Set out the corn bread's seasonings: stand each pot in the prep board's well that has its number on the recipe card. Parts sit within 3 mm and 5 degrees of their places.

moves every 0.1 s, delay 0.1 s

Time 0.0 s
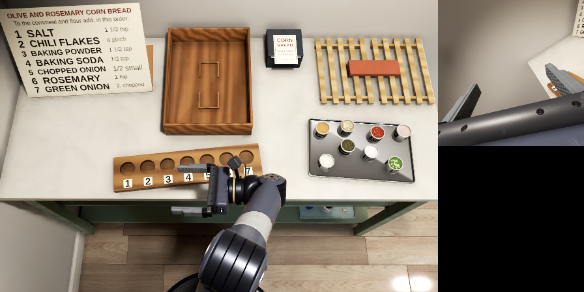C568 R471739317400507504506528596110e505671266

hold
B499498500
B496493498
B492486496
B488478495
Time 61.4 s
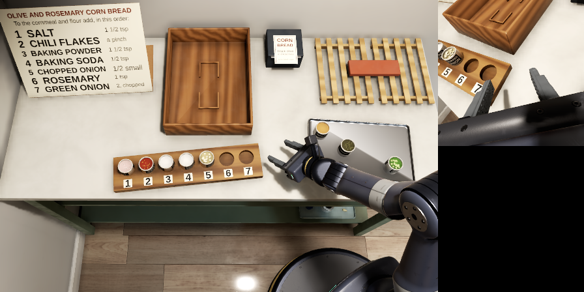C568 R546782358446561557572500569062e593670291

R553499502500511499500
R553499502500511499500
R555500502500511500500
R554501502500511500500
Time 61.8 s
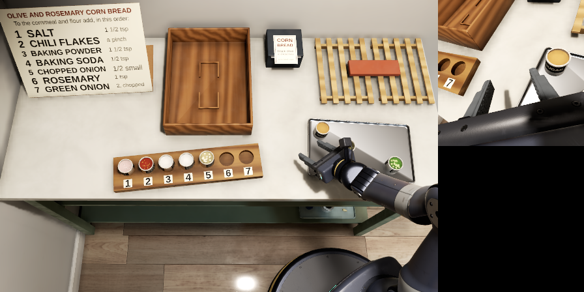C568 R569781359455562565582500557062e603668289

R554501502500510500500
R552501502500510500500
R548502502499510499500
R534503501500507499500
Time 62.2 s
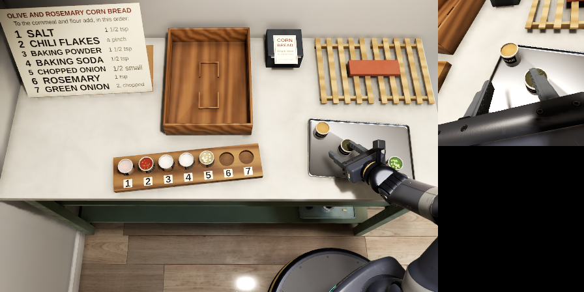C568 R592782360466562571590500543062e612667289

R521503500500504500500
R511503500500502500500
R505502500
R501501500
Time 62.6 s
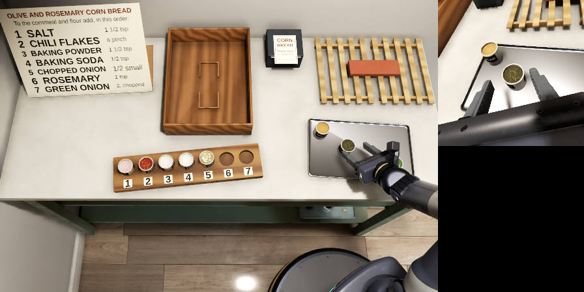C568 R601783360470562573592500538062e617667289

hold
R500500500
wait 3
R499500500
hold
R499500500
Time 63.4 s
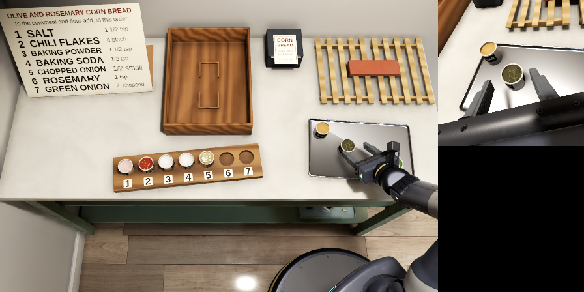C568 R601784360470562573592500538062e617668290

hold
hold
hold
R499507505500501500500
R497513510
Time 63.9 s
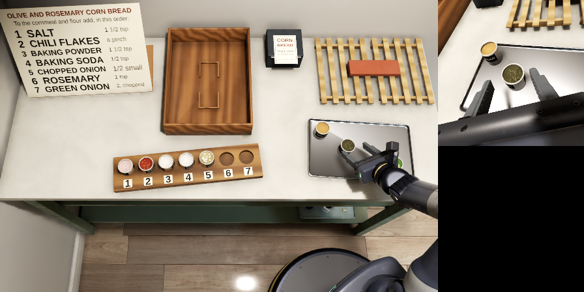C568 R600784360470562573592500538062e617668290

R495517512
R495516512
R497513509
R498508507
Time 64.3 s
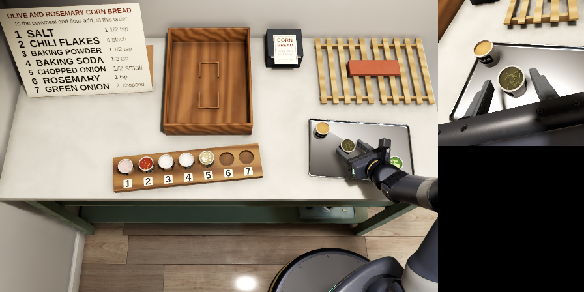C568 R598791366470562573593500538062e616673299

R498505504
R499503502
hold
R500500500
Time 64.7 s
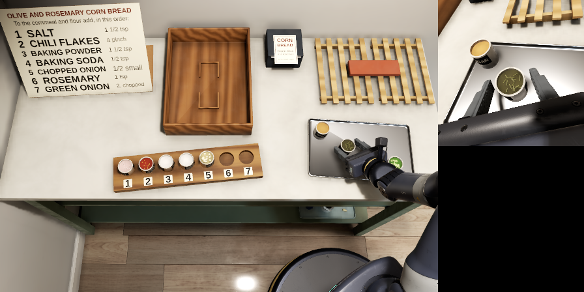C568 R598793367470562573593500538062e615675303

R500500500500500500472
hold
hold
R500499499
hold
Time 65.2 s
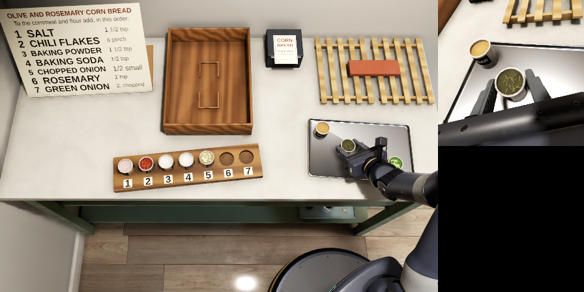C568 R598793368470562573593500538045e615675303

hold
R500498499
R497489499
R491480499500498500500
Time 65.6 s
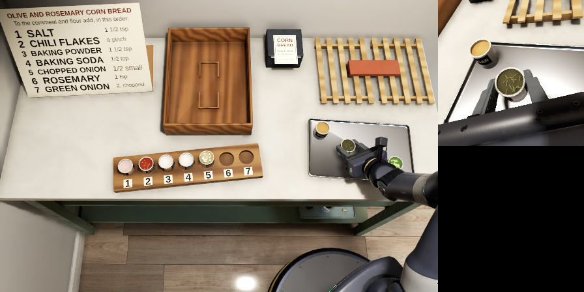C568 R598793367470562573593500538044e615675303

R475476497500495500500
R460478496500492500500
R450483495500490500500
R448490495500489501500
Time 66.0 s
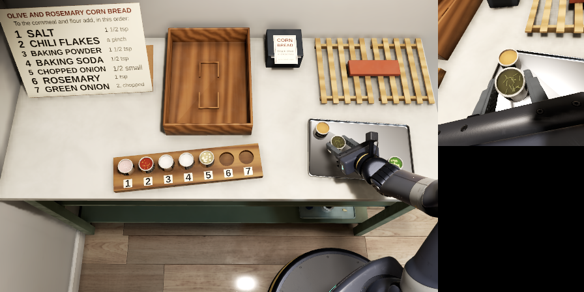C568 R585783366465562570589500545044e610669294

R447494494500489501500
R447496494500489500500
R446498494501488500500
R446499494500488501500
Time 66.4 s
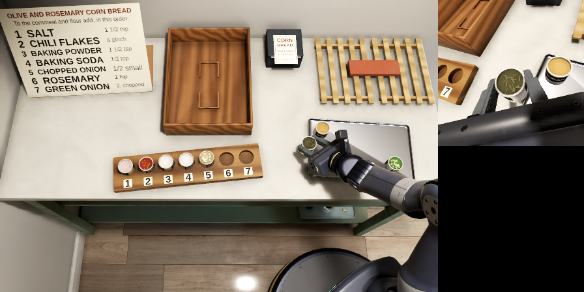C568 R562781364454562563581500559044e602669291

R446499493500489501500
R448499493500490500500
R448500494500489500500
R447500494500489500500
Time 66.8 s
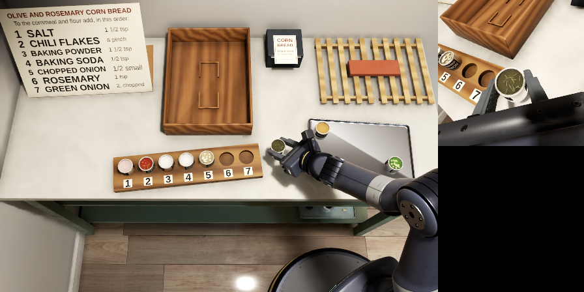C568 R538781361444562555570500572044e593671292

R449501493500489500500
R449502493500489501500
R451504494500489501500
R456505494500490500500
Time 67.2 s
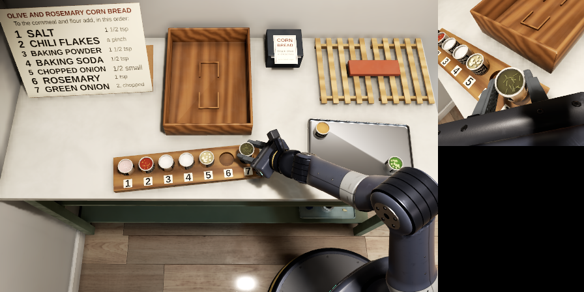C568 R515782359436562545557500582044e583676294

R469506496500493500500
R483507498
R494506499500499501500
R499503499
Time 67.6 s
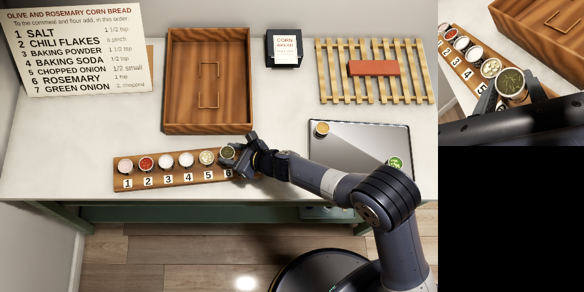C568 R503785358432562539550500587044e576681296

hold
hold
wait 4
R502498500
hold
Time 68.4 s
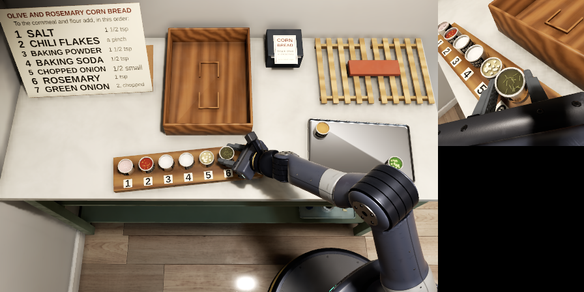C568 R503786358432562539550500587044e575681297

hold
hold
R501502500
R501505500
R501508500
